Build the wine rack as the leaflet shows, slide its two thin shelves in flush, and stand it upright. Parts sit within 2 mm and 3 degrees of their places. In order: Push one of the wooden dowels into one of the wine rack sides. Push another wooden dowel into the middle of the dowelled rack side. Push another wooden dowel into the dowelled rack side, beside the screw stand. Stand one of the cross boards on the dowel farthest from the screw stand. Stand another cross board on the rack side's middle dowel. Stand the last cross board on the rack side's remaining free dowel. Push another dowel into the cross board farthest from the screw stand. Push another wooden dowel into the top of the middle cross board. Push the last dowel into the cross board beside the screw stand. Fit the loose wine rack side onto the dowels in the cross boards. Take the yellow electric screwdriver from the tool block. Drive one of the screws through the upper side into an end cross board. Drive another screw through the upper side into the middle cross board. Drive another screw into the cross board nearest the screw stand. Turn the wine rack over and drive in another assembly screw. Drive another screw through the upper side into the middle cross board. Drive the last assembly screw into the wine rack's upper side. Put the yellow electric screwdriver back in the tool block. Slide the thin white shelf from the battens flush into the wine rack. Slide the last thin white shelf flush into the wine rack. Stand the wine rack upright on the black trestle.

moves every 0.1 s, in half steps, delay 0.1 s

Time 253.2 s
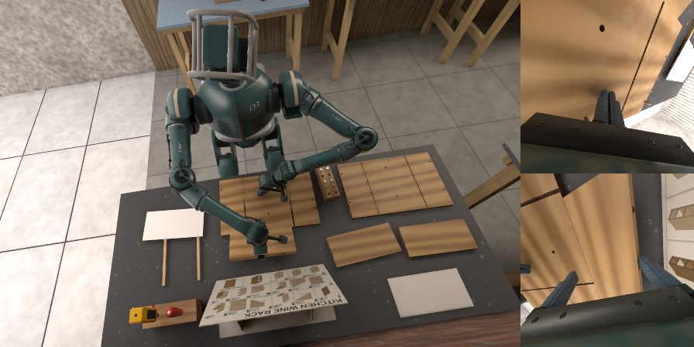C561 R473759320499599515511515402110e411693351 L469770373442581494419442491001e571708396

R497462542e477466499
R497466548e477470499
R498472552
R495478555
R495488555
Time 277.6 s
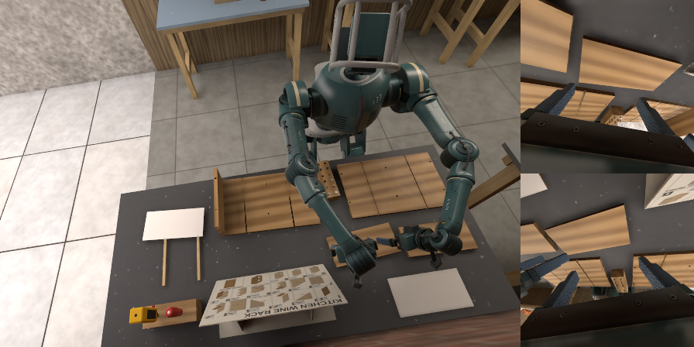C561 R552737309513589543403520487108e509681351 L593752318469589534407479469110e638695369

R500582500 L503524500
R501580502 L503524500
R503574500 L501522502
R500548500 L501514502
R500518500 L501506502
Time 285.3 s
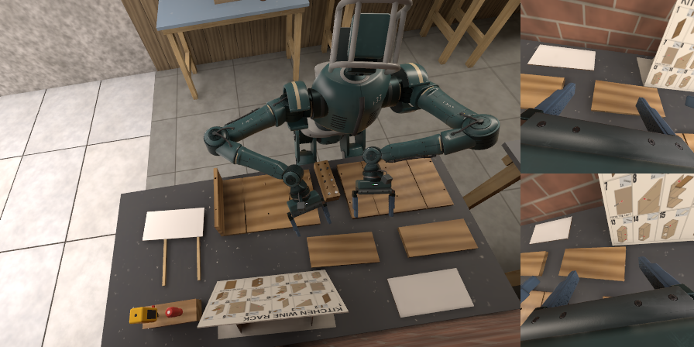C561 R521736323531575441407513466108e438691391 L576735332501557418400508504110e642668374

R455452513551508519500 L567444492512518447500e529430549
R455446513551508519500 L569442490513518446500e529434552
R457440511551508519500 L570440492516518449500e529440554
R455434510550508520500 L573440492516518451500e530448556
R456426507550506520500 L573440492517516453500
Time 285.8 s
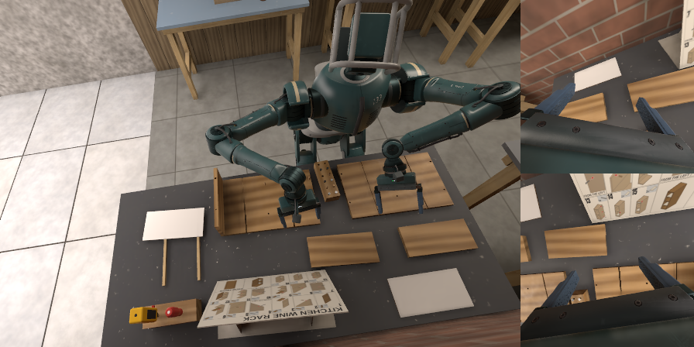C561 R509722326513597479403508478108e443680383 L594720329516561423417550523110e650650387

R456420507550506520500 L571438491520514456500
R460424506546508519500e552448465 L573440492523512459500
R467436505536506517500e547444478 L575444495525512465500
R479456503523504511500e535456488 L581458498529510469494
R491480502e517478495 L588474500536508474500
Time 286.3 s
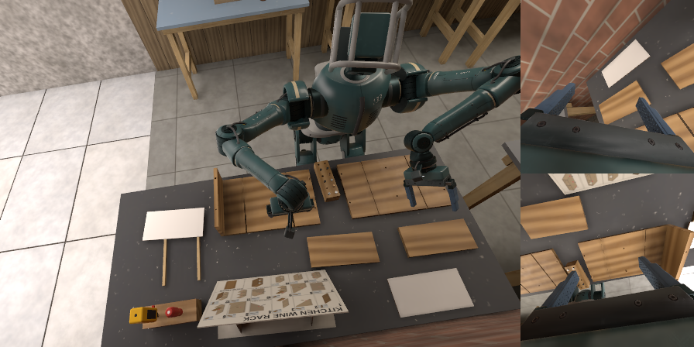C561 R499703327497598519401499485108e455668375 L613704327530566431444571544110e658642400

L589496504542508479488
L587518509549510486500
L583538513553510494492
L578550516555512499500e540548491
L572554519553514506492
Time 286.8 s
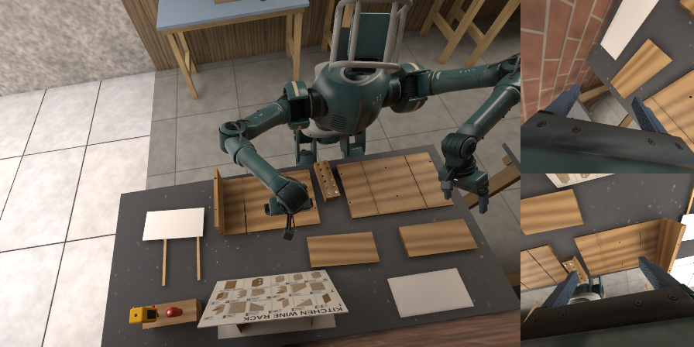C561 R498700328494597523401498486108e457665374 L636705329537583458459555573090e667646405

L570558519553516512500
L568556517548516519491
L568556517545516524500
L568554517539516529492
L565554517535516533500
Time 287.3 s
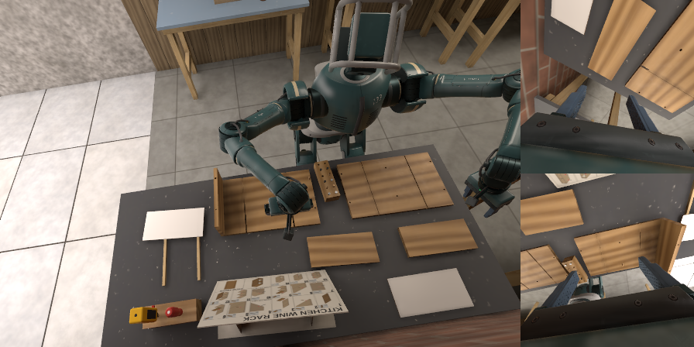C561 R498701328494597523401498486108e457665374 L655720334522598495467512594073e676659403

L559548512526514533495
L548538509517510528500
L531524505509508519500
L514510504
hold
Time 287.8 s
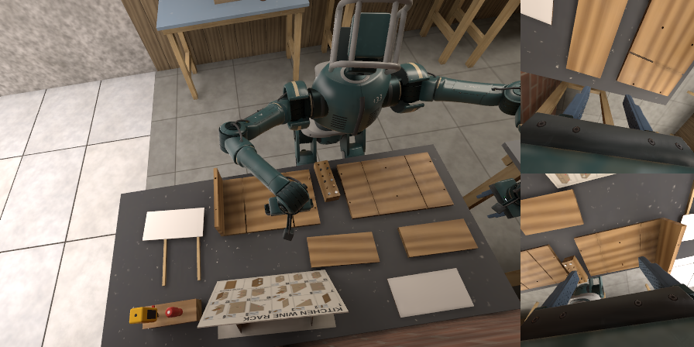C561 R498701328494597523401498486108e457665374 L668731337497599516477484596060e680670403

hold
L499500498
hold
hold
L499500498
hold
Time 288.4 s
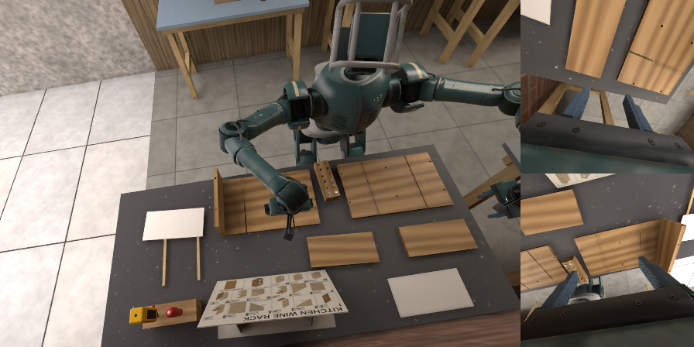C561 R498701328494597523401498486108e457665374 L669731337496599516478484596060e681670403

hold
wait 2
B500498500
B500495500
B500491500
B500488500
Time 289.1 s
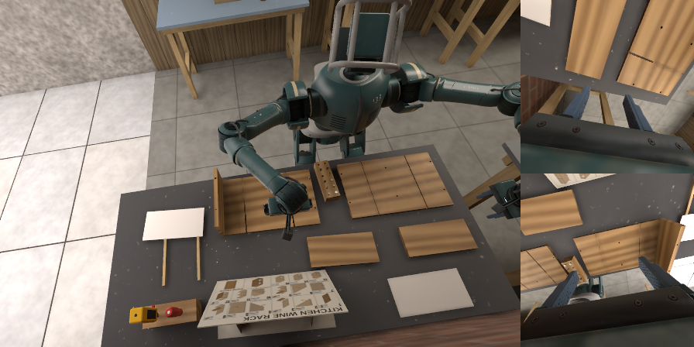C561 R497701327494597523401498486108e456665374 L667731337496599516478484596060e680670402

B500485500
B500483500
B500481500
B500478500
B500475500
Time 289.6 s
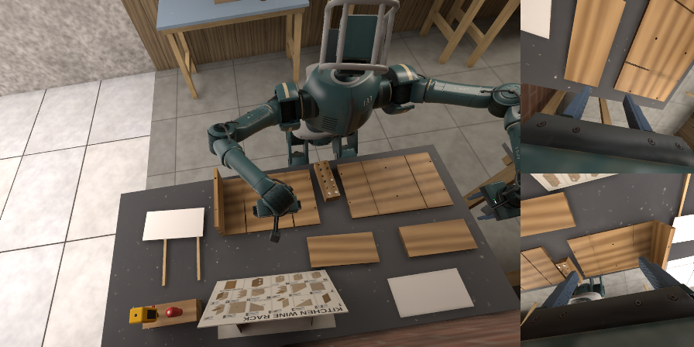C561 R489701326494597523401498486108e449665373 L660731336496599516478484596060e672670401

B500473499
B500471499
B500469500
B500467500
B500465500
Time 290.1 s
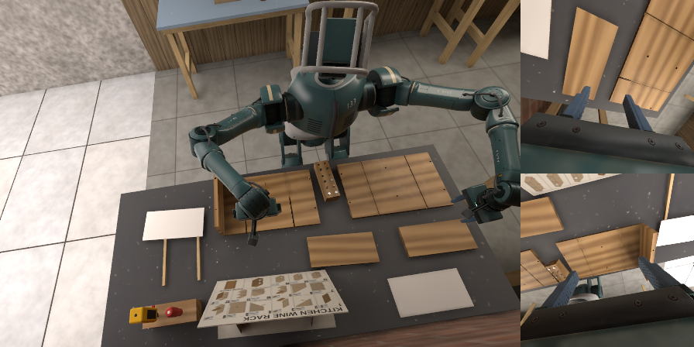C561 R473701324494597523401498486108e434665371 L644731333496599516478484596060e657670399

B500463499
B500462500
B500461500
B500460500
B499459499
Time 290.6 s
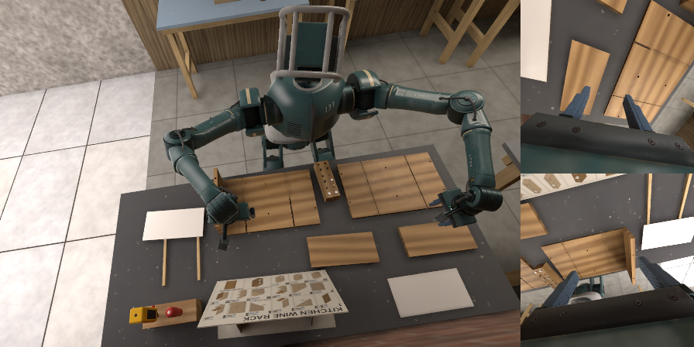C561 R454701322494597523401498486108e415665368 L624731331496599516478484596060e638670396

B499459499
L500500500 B500459500
B500458500
B500458500
B500459499
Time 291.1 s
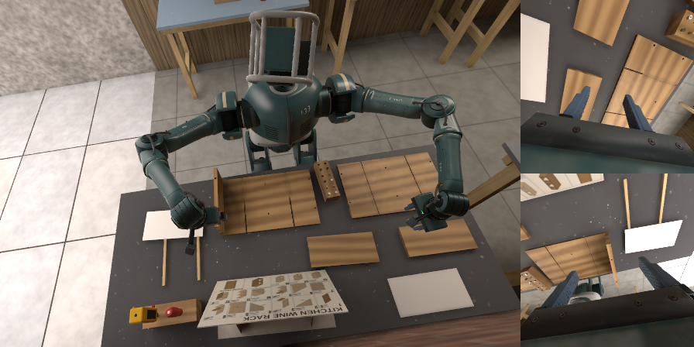C561 R432701319494597523401498486108e394665366 L603731328496599516479484596060e617670393

R500500500 B500459500
B500460500
B500461500
B500462499
B500463499
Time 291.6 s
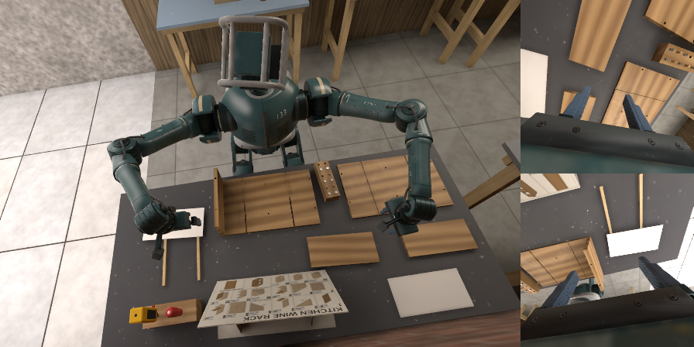C561 R411701316495597523401498486108e373665363 L582731325496599516479484596060e596670390

B500465500
B500467500
B500468500
B500470500
B500472500
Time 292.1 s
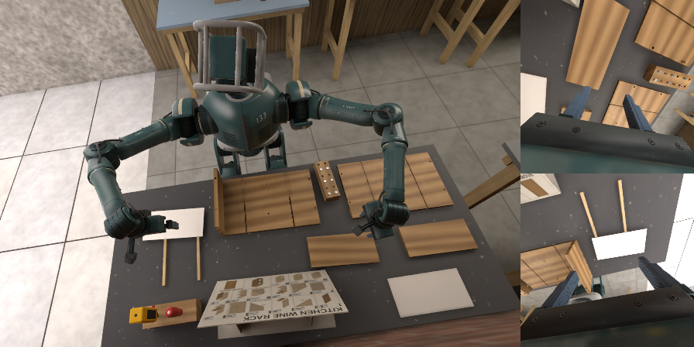C561 R394701314495597523401498487108e355665361 L564731322497599516479484596060e578670388

B500475499
B500478499
B500480500
B499482500
B499485500
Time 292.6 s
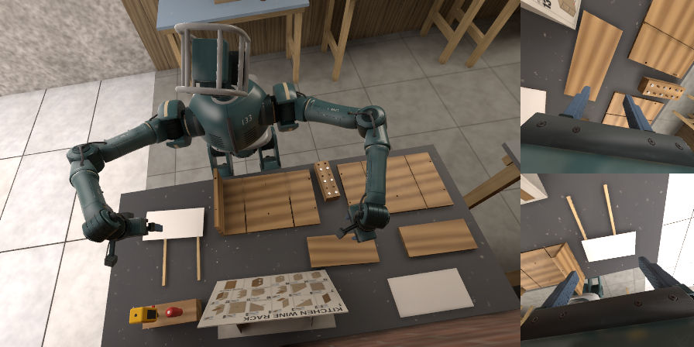C561 R382701312495597523401498487108e342665359 L553731321497599516479484596060e565670386

B500488500
B501491500
B500494500
hold
hold
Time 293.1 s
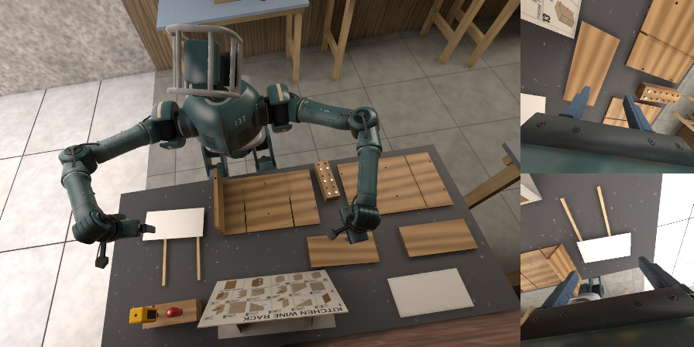C561 R376701312495597524401498487108e336665359 L547731320497599516479484596060e559670385

hold
hold
hold
hold
hold
L496516511492500497500
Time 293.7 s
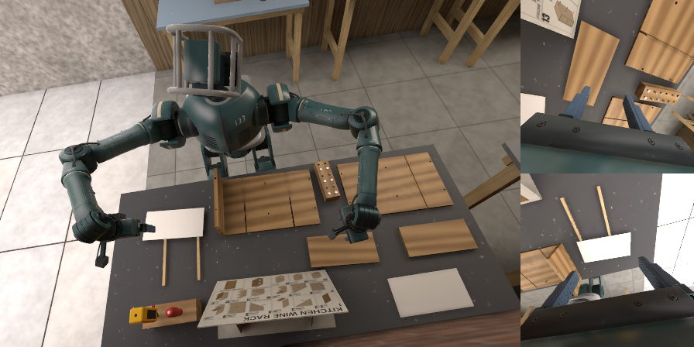C561 R376701312495597523401498487108e336665359 L547731320496599516479484596060e559670385

L494530524483498496500
L491536532478498496500
L491532529480498496500
L493522517487500498500
L498508507
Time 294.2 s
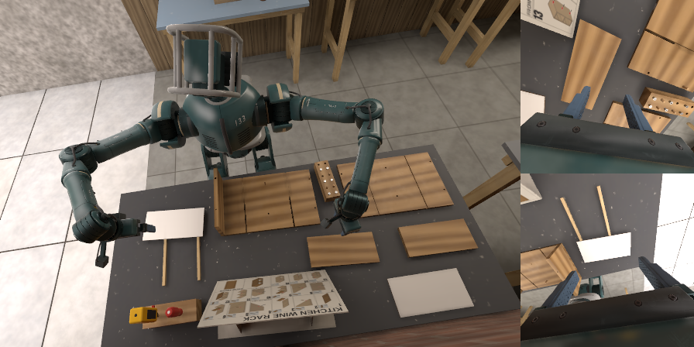C561 R376701312495597523401498487108e336665359 L545738326500600501478499597060e566672396

hold
hold
hold
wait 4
L503502492495490504505
L505506482491478511514
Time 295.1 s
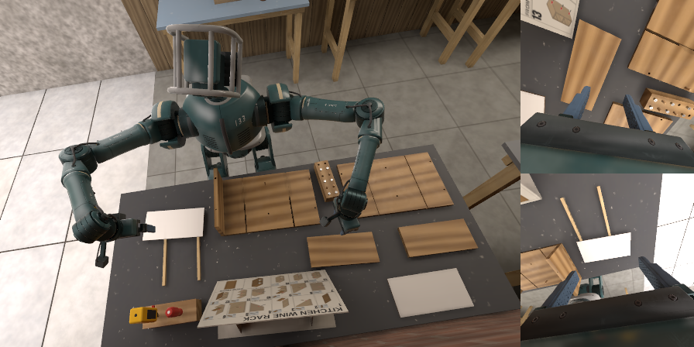C561 R376701312495597523401498487108e336665359 L545739326500600500478500598060e567673397

L507510472488466516500
L508510467484458522509
L510510462483454523500
L511510461482454521508
L511512461482454521500
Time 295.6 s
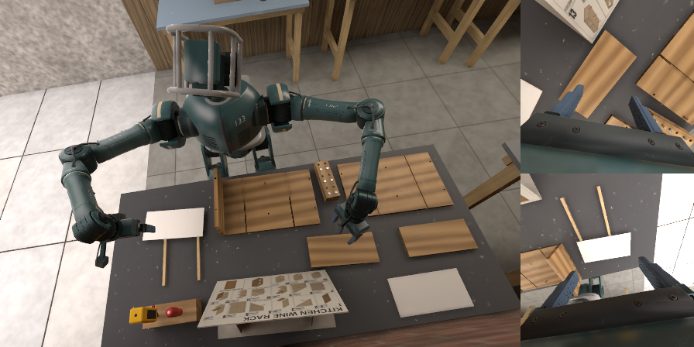C561 R376701312495597523401498487108e336665359 L547741319487598487449505586083e569677400

L511512461480454523509
L513510460481454524500
L514508461483454523505
L511508467485462519500
L507506475488472513500
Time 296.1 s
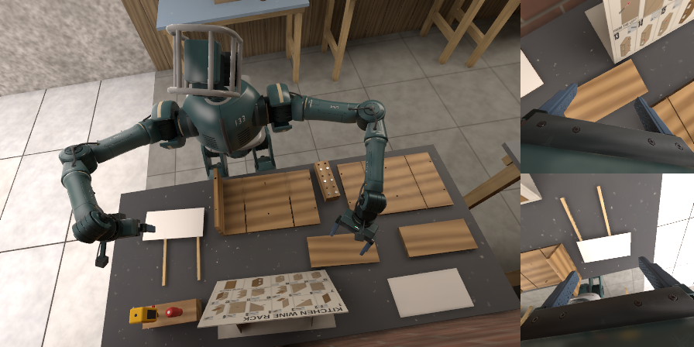C561 R376701312495597523401498487108e336665359 L550744309478591464418503557104e571682403

L505502488494484508500
L502500496
hold
hold
B498500501
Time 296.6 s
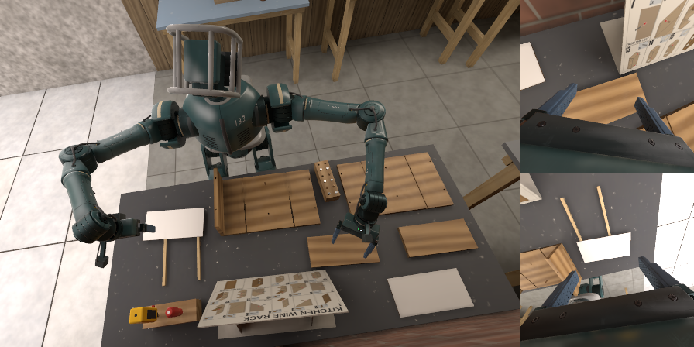C561 R376701312495597523401498487108e336665359 L551744306478587456411500545104e571683403

B493498503
B489497504
B492498502
hold
hold
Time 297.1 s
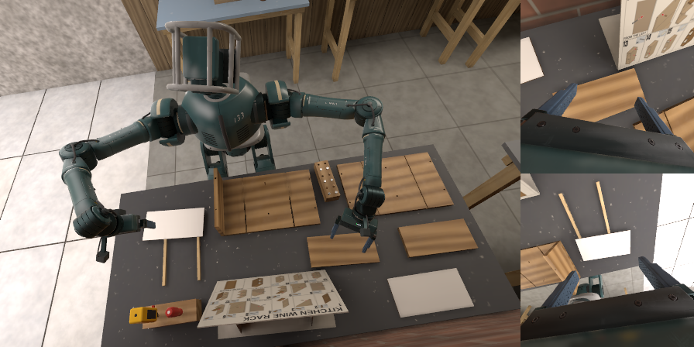C561 R376700315494597523401498486108e336665361 L550744310478587456411500545104e570683408

hold
hold
hold
hold
L501530502
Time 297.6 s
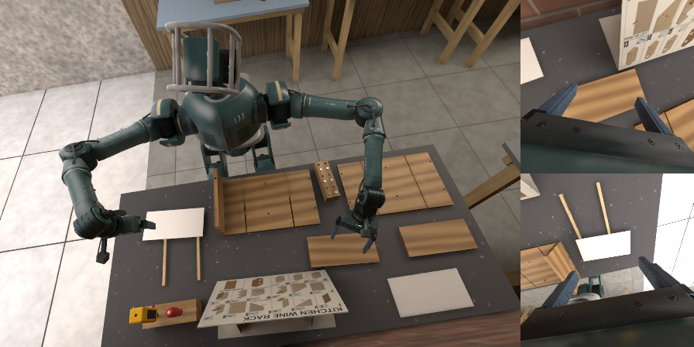C561 R376701314494597523401498486108e336665361 L551744310478587456411500545104e571683407

L501554502
L501546502
L500516500
L500500500500498500500
hold
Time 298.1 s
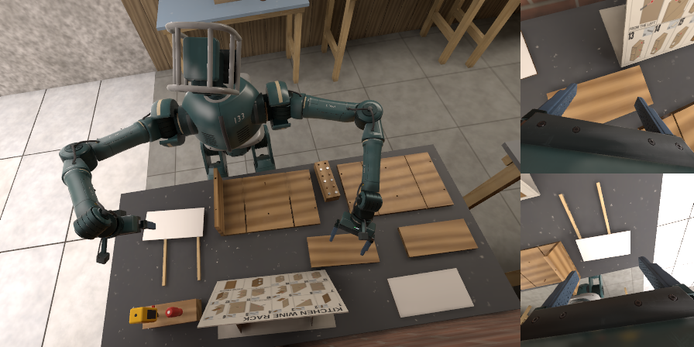C561 R376701314494597523401498486108e336665361 L551752310478587456411500545104e571685406

hold
L500518500
L500536500
L501558502
L501568502
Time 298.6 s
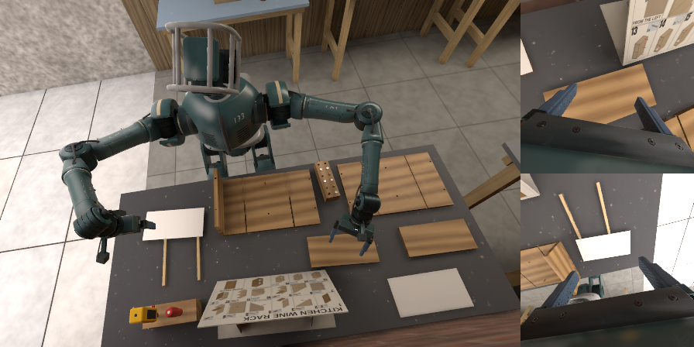C561 R376701314494597523401498486108e336665361 L551757310478587456410500544104e570686406

L501566502
L500552500
L499536498
L500528500
L502520499
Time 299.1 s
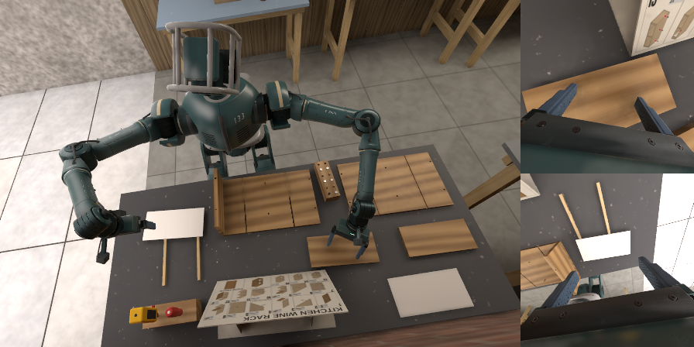C561 R376701314494597523401498486108e336665361 L551771310478587456410500544104e569691402

L501520502
L501520502
hold
hold
L491522502e495498491
L477524504504500499500
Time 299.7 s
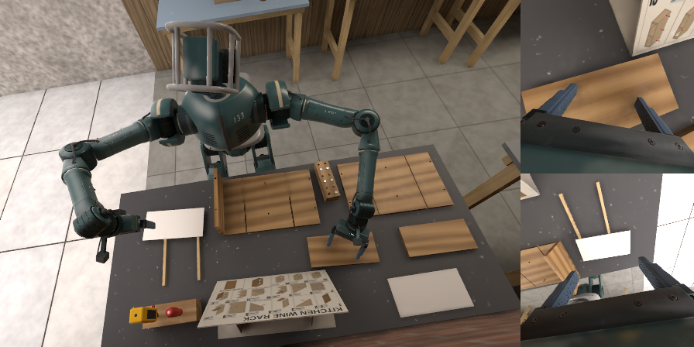C561 R376701315495597523401498486108e335665361 L551771310478586455410501544104e569692402

L451526505
L429526509506500498500e492502478
L420526512e490502477
L418526513509502498500e486500469
L418526513509502498500e486506469
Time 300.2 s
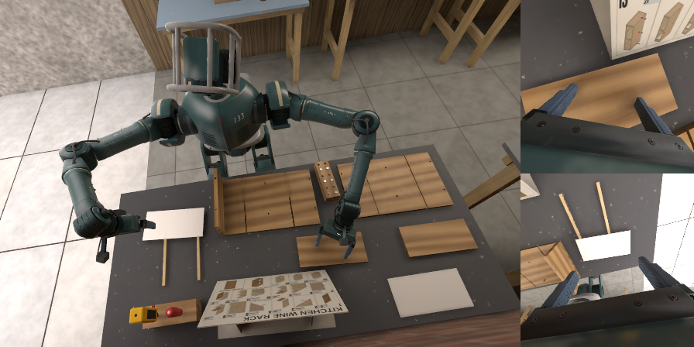C561 R376701315494597523401498486108e336665361 L538771310479587455410501543104e568690400

L418526513507502496500e485512468
L418526513507500496500e481506463
L420526512e479498460
L423526512507502496500
L428528512
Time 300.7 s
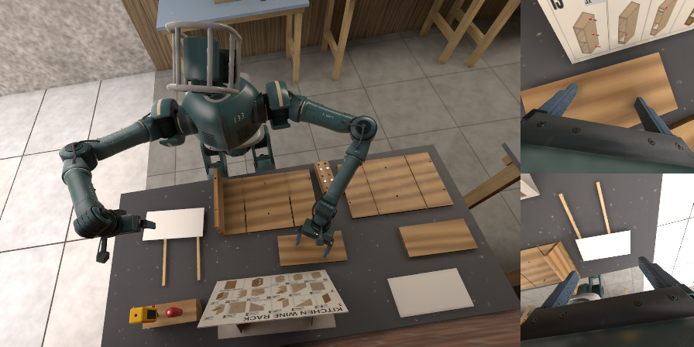C561 R376701315494597523401498486108e336665361 L518771312480588458410500543103e565689393

L431528512507500496500
L440526513
L457516511
L477502510504502499500
L490476506
